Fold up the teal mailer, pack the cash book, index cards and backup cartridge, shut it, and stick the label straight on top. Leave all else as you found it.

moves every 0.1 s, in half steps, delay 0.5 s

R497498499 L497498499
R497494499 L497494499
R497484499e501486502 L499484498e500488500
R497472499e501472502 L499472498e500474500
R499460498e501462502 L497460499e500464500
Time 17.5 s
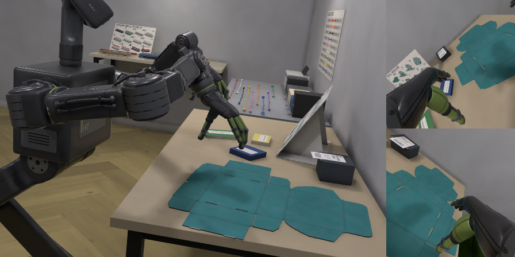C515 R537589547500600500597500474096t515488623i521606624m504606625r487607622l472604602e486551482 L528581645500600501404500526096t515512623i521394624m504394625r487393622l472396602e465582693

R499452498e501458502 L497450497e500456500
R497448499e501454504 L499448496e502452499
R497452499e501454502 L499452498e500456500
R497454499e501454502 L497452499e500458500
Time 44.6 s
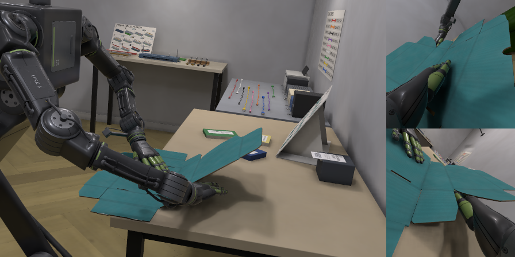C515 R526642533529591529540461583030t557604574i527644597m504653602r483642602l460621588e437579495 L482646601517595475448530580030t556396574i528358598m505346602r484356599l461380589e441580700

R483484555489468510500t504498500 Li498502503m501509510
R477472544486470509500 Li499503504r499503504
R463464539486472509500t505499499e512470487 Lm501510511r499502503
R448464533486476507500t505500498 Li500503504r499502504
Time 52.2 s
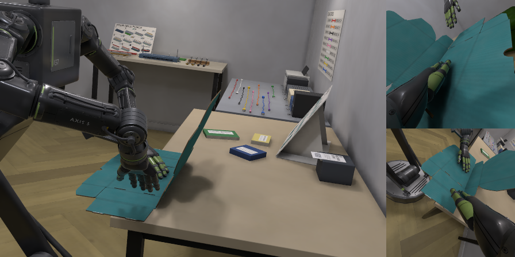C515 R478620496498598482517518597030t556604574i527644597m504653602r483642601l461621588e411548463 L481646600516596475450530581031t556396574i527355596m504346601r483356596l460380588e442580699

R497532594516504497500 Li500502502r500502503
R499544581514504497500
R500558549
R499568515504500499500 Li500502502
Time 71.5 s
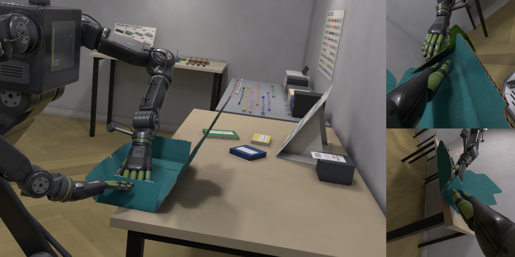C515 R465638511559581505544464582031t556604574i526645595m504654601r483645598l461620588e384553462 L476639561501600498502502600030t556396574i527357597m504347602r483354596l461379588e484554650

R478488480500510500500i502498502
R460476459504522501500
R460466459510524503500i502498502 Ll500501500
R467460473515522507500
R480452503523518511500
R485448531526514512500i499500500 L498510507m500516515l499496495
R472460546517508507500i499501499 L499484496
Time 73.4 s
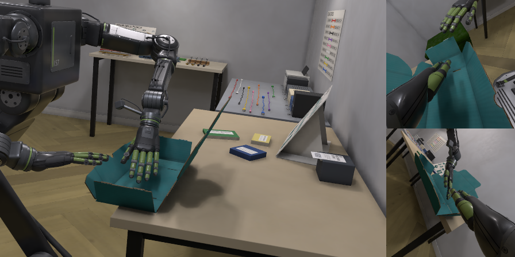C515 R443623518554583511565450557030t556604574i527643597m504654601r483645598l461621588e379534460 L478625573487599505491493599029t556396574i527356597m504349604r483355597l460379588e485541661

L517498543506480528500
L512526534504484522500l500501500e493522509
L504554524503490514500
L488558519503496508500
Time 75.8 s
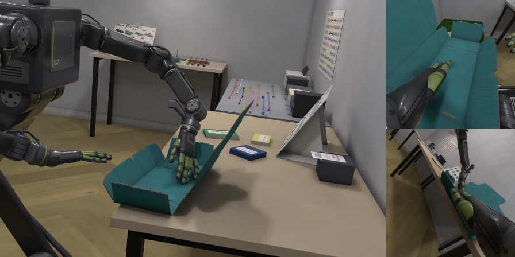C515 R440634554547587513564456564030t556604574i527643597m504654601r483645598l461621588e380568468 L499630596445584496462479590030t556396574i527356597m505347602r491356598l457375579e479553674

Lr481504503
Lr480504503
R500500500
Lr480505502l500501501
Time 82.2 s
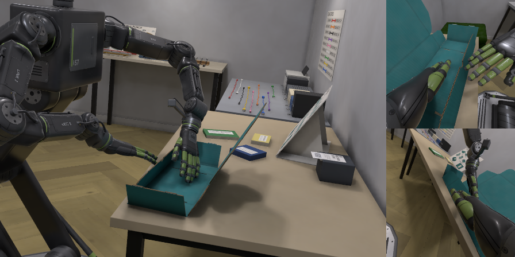C515 R467632574520597514578475557030t556604574i527643597m504654601r471638604l460623585e405575486 L502629596449586492459484590030t556396574i527356597m504347602r481361603l460378585e500548684

R490478448500522475500e447472495 L500440500r502494493
R496478434500524477500 L502444499500502500500r502494493e502466506
R504480422501526478500 L507460495499512492500r501495495
R507482413501526478500 L510476492496522482500
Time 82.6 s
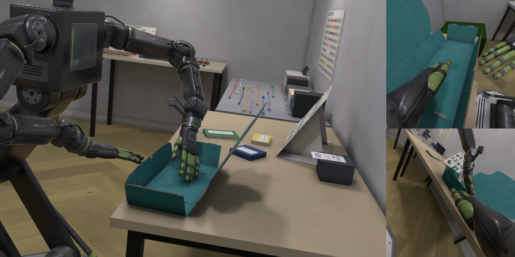C515 R458633569531594515579466552030t556604574i527643597m504654601r477642600l460623585e388573486 L501628596448585494460482590030t556396574i527356597m504347602r480363605l460378585e500547684

R509484410503526478500 L513484489495528479500
R507482411503526480500 L513484489495528479500
R507482413502526480500 L513484489495528479500
R507484419502524482500 L512484492495528479500
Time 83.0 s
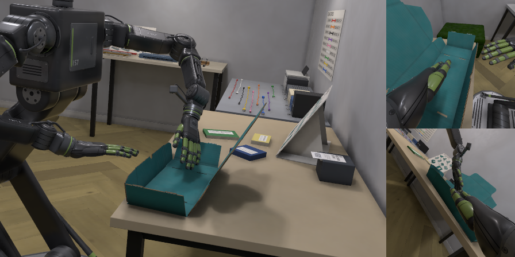C515 R456628557550586508578451539030t556604574i527643597m504654601r482645597l460623585e376567485 L501616596448585494460481590030t556396574i527356597m504347602r482358600l460378585e501540686

R505488449500516489500 L511486490495528479500
L511486490495526479500
L512486492493526479500e504492488
L513484493493528479500e504492488
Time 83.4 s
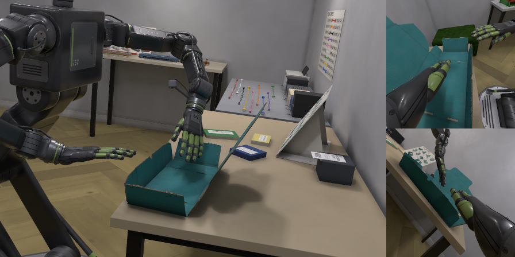C515 R458624538564577499575438523030t556604574i527643597m504654601r482645597l460623585e373558482 L504612594460592500476489596030t556396574i527356597m504347602r482355597l460378585e502538684

L512484492495528479500e503496490
L512486492495526479500
L512486492495526479500
L511486494495526480500
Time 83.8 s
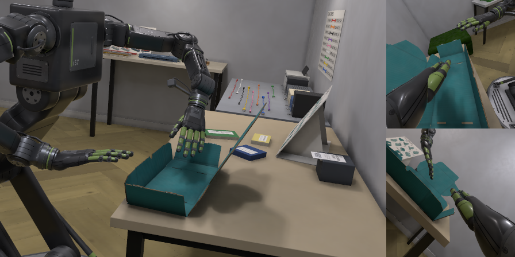C515 R460621526569572492572432514030t556604574i527643597m504654601r482645597l460623585e372554481 L508610591476597504495495600030t556396574i527356597m504347602r482355597l460378585e502538682

L508490497498516488500
hold
hold
hold
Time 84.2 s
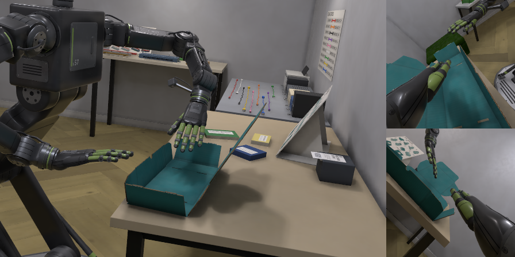C515 R460621526569572492572432514030t556604574i527643597m504654601r482645597l460623585e372554481 L511607589493600503516499599030t556396574i527356597m504347602r482355597l460378585e503537680

hold
hold
R496498501 L498498505
hold
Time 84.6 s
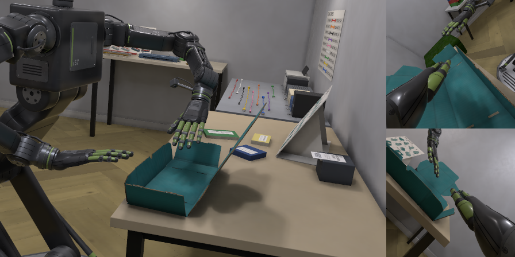C515 R460621526569572492572432514030t556604574i527643597m504654601r482645597l460623585e372554481 L514605588502600501528498596030t556396574i527356597m504347602r482355597l460378585e503537679

hold
L497498503
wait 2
Lt513509503i499502502m500501501
Lt529536517i497506506m500505503r501502502
Lt523570533i496511508m500511505r503507505l503499500
Lt490597538i496511507m500516504r504508505l507500501
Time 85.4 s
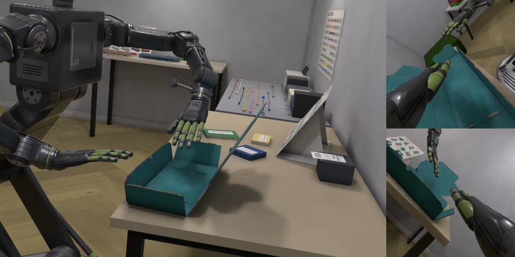C515 R460622526569572492572432514030t556604574i527643597m504654601r482645597l460623585e372554481 L513605588502600501528498596030t556396574i527356597m504347602r482355597l460378585e503537679

Lt444603522i497508505m500514502r504508503l508498499
Lt435576502
Lt455539493m500506500r502503500l503498498
Lt480517490r501504501
Lt497507494
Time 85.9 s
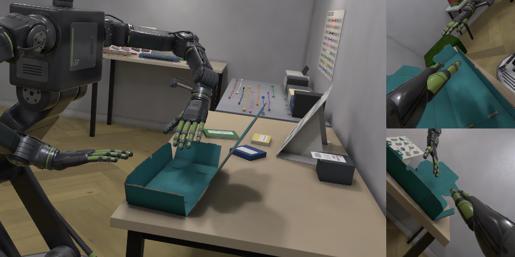C515 R460622526569572492572432514030t556604574i527643597m504654601r482645597l460623585e372554481 L513605588502600501528498596054t582427590i524362602m504353606r483358600l461377585e503537679

Rt507496501i499499501m500499501 Lt496504496
Rt526473512i498496504m500496503r501499501 Lt498502498
Rt528440529i496491508m500490506r502495504l502500500
Rt503409538i495489508m500485505r504491506l505501500
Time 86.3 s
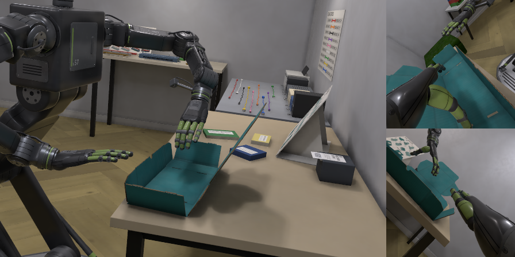C515 R460622526569572492572432514030t556604574i527643597m504654601r482645597l460623585e372554481 L513605588502600501528498596096t522530613i521370607m504367608r487366603l468375584e503537679

Rt457396529i496491506m500485503r504492504l508501500
Rt436414508m500487501r503492503l507501499
Rt447452495r502495502l504501499
Rt471476489
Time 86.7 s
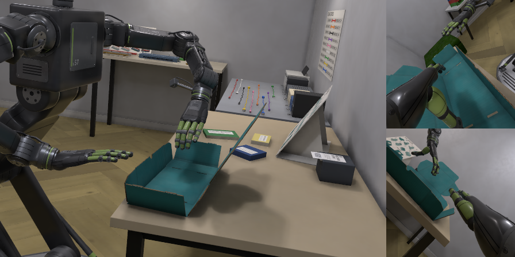C515 R460622526569572492572432514034t564598577i526642598m504652603r482645597l460623585e372554481 L513605588502600501528498596096t516536607i521370607m504370608r488369604l469375583e503537679

hold
Rt495495495r500499500
Rt498502502i500494505m500494505r500493505l502496505 Lt500496504i500506505m500506505r500506505l502505506
Rt499504504 L500500500t500488510i500512510m500512510r500512510l503510511
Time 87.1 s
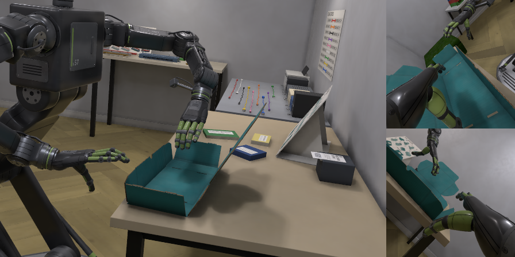C515 R460622526569572492572432514096t545488618i521631607m504634608r487634603l468624584e372554481 L513605588502600501528498596096t515537606i521370607m504370608r488369604l469375583e503537679

Rt500504504i500494505m500494505l502496505 L500502500i500512510l502510511
Rt500504503i500495504m500494504r500495504l501495505 L500502500t500490507i500513509m500512509r500511509l501511510
Ri500495504m500494504r500496504l501495505 L500502500t500493504i500514509m500512508r500512508l500511509
Rt500503502i500495504m500495504r500496504 Li500513507m500512507r500512507l500511508
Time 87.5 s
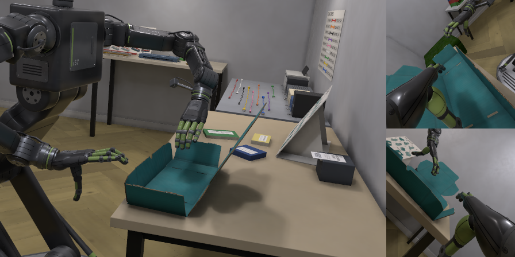C515 R460622526569572492572432514096t516464607i521630607m504630609r488631605l469625583e372554481 L513605588502600501528498596096t515537606i521370607m504370608r488369604l469375583e503537679

Rt500503502i500495504m500495504r500495504l501497503 L500502500t500496502i500513505m500513504r500513504l500509506
Rt500503502i500494504m500495503r500494504l500496504 L500502500t500495502i500512502m500513501r500512502l501511506
Rt500503502i500494504m500495503r500493504l500496504 L500502500t500493504i500509501m500511500r500511501
Rt500504502i500494504m500495503r500494504l500495504 L500502500498498501500t500492504i500512500m500512500r500513500l501509504
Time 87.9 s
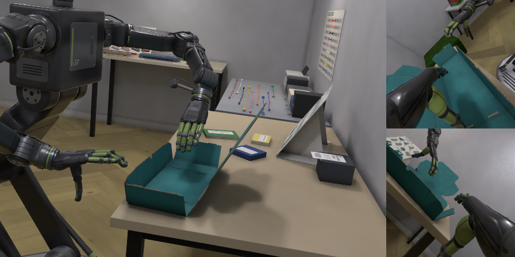C515 R460622526569572492572432514096t515468611i521623613m504623614r488624610l471620589e372554481 L514606588502600501528498596096t515525616i521383618m504382618r488381614l472386595e503537679

Rt500504503i500494503m500496503r500494503l500495504 L498502501t500489504i500512500m500513500r500512500l500508503
Rt500505503i500493504m499495503r500495503l500496503 L498502501t500487502i500512500m500512500r500512500l500507503
Rt500505503i500493503m499495503r500494503l500496503 L500502500i500505500m500505500r500505500l500508502
Rt500505502m500495502l500493504 L500502500t500487500i500503500m500504500r500505500
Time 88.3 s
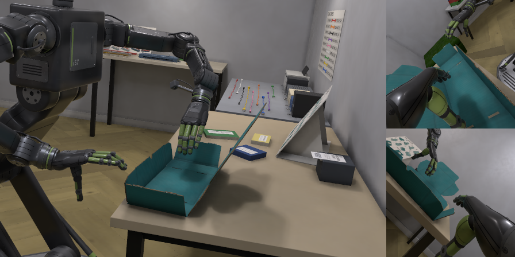C515 R460622526569572492572432514096t515473614i521617618m504617619r488618615l472615594e372554481 L514607587502600501528498596096t515519619i521400625m504398625r488397621l472398604e503538678

Rt500504502i500495502m500495501r500495501l500494504 L500502500t500488500
Rt500505503m500495501r500495500 Lt500497500m500501500
Rr500495500l500499501 L500502500t500490501i500506500m500504500
Rt500505502i500494500m500494500r500495500l501499501 L500502500t500495500i500501500m500501500
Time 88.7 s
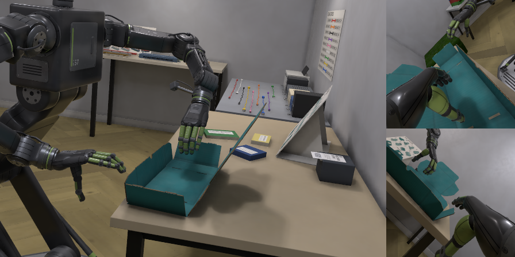C515 R460622526569572492572432514096t515477618i521610622m504611623r488611620l472609599e372554481 L514608587502600501527499596078t515507624i521414625m504413625r488412621l472409609e503539678

Rt500506502i500496500r500495500l501497502 L500502500499498498500t500489500i500504500m500502500
Ri501496500m500495500r500495500 L498502501t500499499i500497500m500498500
Ri501495500m500495500r500495500 L498502501
Rt500510501m500495500r500495500l500495502 L500502500
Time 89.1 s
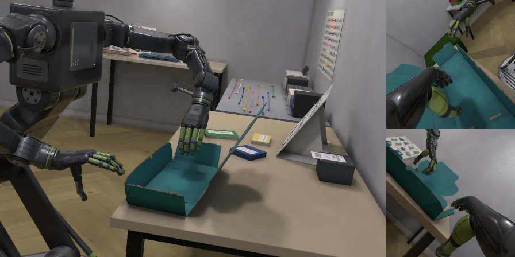C515 R460622526569572492572432514096t515483620i521604625m504605625r488604622l472603603e372554481 L514608587502600501527499596062t515494624i521417625m504417625r488417622l473415610e503539677

Rt500509501i500495500m500495500r500495500l500495502 L500502500
Ri500495500m500495500r500495500l500495502 L500502500
Rt500506500i500495500m500495500r499495500l499494501 L500502500
Rt500505500i500495500m500495500r499495500l499495501 L500502500
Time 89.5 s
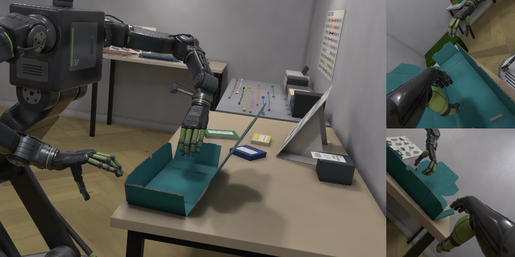C515 R460622526569572492572432514095t515489623i521598625m504599625r488598622l473599605e372554481 L515609586502600500526499597052t515486625i521420625m504419625r488417622l472415610e504540677

Rt500505500i500495500m500495500r500495500l499497500 L498502501500498500500
Rt500505500i500495500m500495500r500495500l499501499 L498502501
Rt500505500i500495500m500495500r500495500l499503498 L500500500
Rt500505500i500495500m500495500r500495500l499503498 L500502500
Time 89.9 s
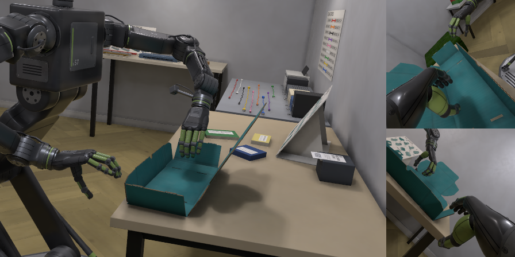C515 R460622526569572492572432514079t515498624i521592625m504593625r488592621l473591609e372554481 L515610586502600501526499597057t515489624i521418625m504417625r488417622l472415610e504540676

Rt500505500i500495500m500495500r500495500l499505498 L502506499
Rt500505500i500495500m500495500r500495500l499508498 L510528499
Rt500505500i500495500m500495500r500495500 L516550498e501528478
Rt500505500i500495500m500495500r500495500 L518558498
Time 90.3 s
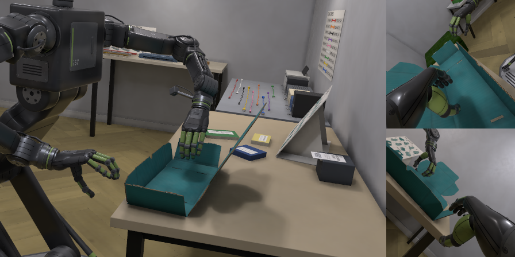C515 R460622526569572492572432514067t515504624i521585625m504587625r487586621l473582611e372554481 L515611585502600501525499597057t515489624i521417625m504417625r488417622l472415610e504541676

R499498503t500505500i500495500m500495500r500495500 L516554498
Rt500505500i500495500m500495500r500495500 L508546499
Rt500504500i500495500m500495500r500495500 L500536500
Rt500504500i500495500m500495500r500495500 L499532503
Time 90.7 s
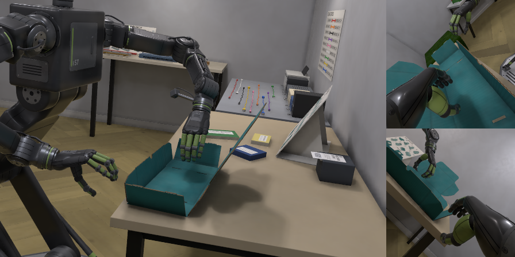C515 R459621526569572492572432514055t515510624i521579625m504581625r487580622l473584611e372554481 L516614585502600501525499597057t515489624i521417625m504417625r488417622l472415610e504543675

Rt500504500i500495500m500495500r500495500 L499530503
Rt500504500i500495500m500495500r500495500 L499518503
Rt500504500i500495500m500495500r500495500
Rt500504500i500495500m500495500r500495500
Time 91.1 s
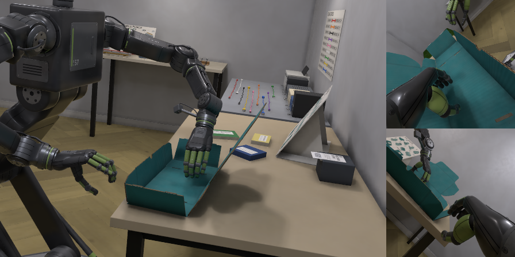C515 R460622526569572492572432514043t515516624i521573625m504574625r487573622l472590609e372554481 L520626584502600501525499597057t515489624i521417625m504417625r488417622l472415610e503551670

R502500506t500504500i500494500m500495500r500495500
R506506528504506501500t500504500i500494500m500495500r500495500 Lt500501501i500497501
R509512550510510503500t500504500i500494500m500495500r500495500 Lm499501501
R511516560510512505500t500504500i500494500m500495500r500495500
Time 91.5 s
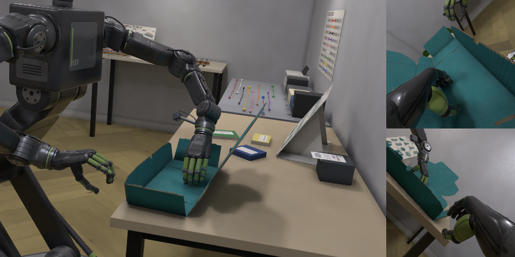C515 R459621526569572492572432514033t515520624i521567626m504568625r487567622l472590609e372554481 L520631583502600500525500597056t515489624i521419625m504417625r488417622l472415610e502554669

R512514557508512504500t500504500i500494500m500495500r500495500 Li499496500
R508508535t500505500i500494500m500495500r500495500e505540520
Rt500504500i500495500m500495500r500495500e505510502 L499512504m500500499
Rt500504500m500495500r500495500 Li500497500
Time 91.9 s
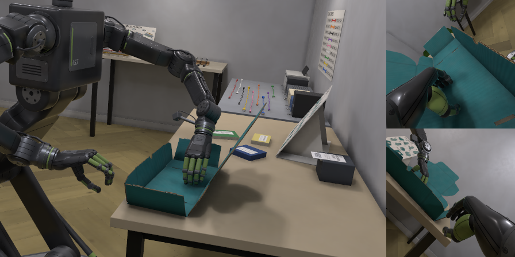C515 R460622528569572492572432512022t515525624i521561626m504562625r488561622l472590609e372557482 L520631583502600499525500597056t515489624i521419625m504417625r488417622l472415610e502554670

R501498502t500505500m500496500r500497500 Lm501500500
hold
R501498502t500505500
R498498505t500505500 L498512507 B501498502
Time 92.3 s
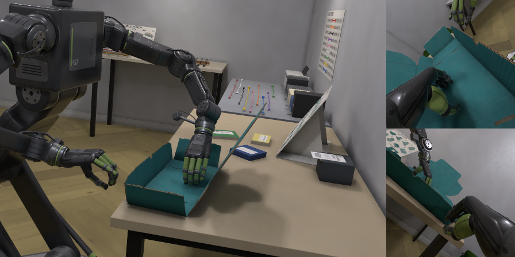C515 R462625539567574491574433502011t515529624i521554626m504556625r488555622l472590609e371571488 L520631583502600500525500597056t515488625i521418626m504417626r488417622l472415610e502554669

R494498508500502500500t500505500 L497512510502502499500t499501499m499500500 B501494505
R495500510502504499500t500505500 L498512511503504501500t499502499 B502491507
R495500510t500501499i500499499 L496512512i500499500 B503491508
R495500510501502502500t501510496i499494497m500497498 L497512510502502499500t500501500 B502492507
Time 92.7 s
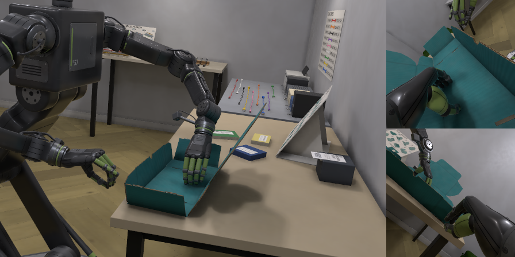C515 R462625539567574491574433502001t515535624i521551626m504551625r488551622l472590609e372571488 L520631583502600500525500597057t515489625i521417625m504417625r488417622l472415610e502554669

Rt502521491i499488495m500494497l501499500 L498512507502502499500t500499500i501500500 B501495504
R498498505t504530485i498483492m501492495
R499498504t503520491i498488495m500495498 Lm500499500
Rt501509496i498493497m500498499l500499500
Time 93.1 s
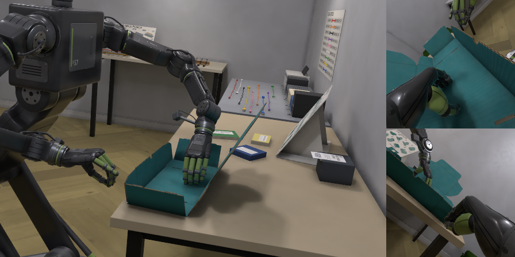C515 R462625539567574491574433502000t515539625i521551626m504551625r488551622l472590609e372572486 L520631584502600500525500597058t515489624i521416625m504417625r488417622l472415610e501554669

Rt500499500i500497499m499501501 Lt500498501
Rt501498500i501497499 Lt500498501i500500501
Ri501498499 Lm500499501
hold
